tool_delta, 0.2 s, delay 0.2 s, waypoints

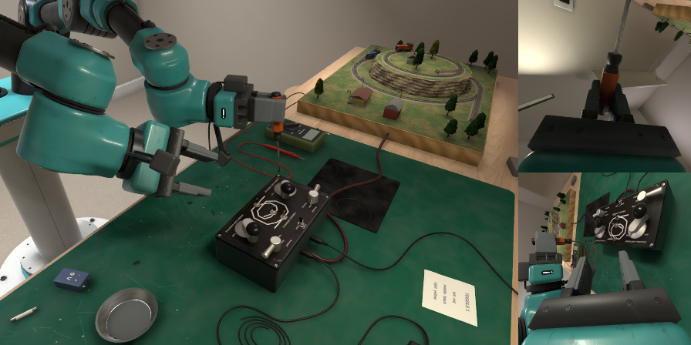R -73 316 418, 81 50 30, -13 66 -74, 44. L 45 267 548, 99 -1 -12, 12 12 99, 17. Camera 465, 3 60 80, 100 -4 0

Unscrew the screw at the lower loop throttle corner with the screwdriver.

R500500500500500499500 L499496500546500507483
